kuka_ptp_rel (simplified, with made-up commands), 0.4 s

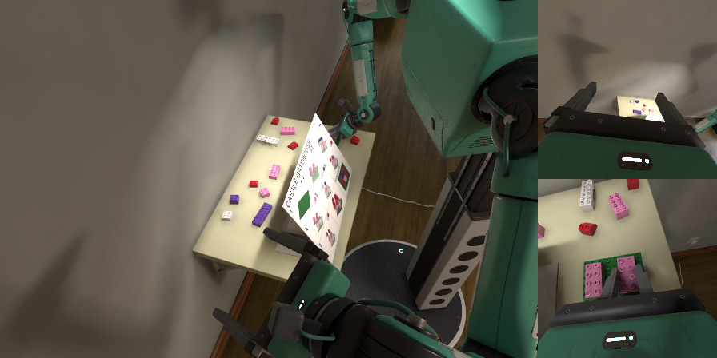R joints 20 65 -112 100 -39 -67 -29, 235 -489 31, 64 -30 -71, -42 -91 0, 30. L joints 20 42 29 114 -87 88 -7, 537 420 636, 65 -68 -34, -61 -73 30, 110. Torso joints 916. Base. Camera 491 637 1065, 1 -66 -75, -99 7 -8

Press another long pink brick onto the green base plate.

R: PTP_REL {A1 -0.32, A2 -1.32, A3 0.28, A4 -2.36, A5 0.37, A6 1.67, A7 0.89}
R: GRIP(19.6)
L: PTP_REL {A1 0.29, A2 0.05, A3 -0.43, A4 -0.06, A5 -0.19, A6 -0.12, A7 0.16}
